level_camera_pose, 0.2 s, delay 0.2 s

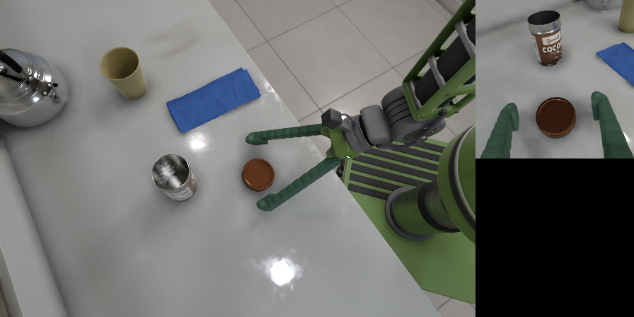R 57 626 182, -72 68 -11, -15 0 99, 135. Camera 664, 1 95 32, 100 -1 0
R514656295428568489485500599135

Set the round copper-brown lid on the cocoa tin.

R514660295428568489485500599079
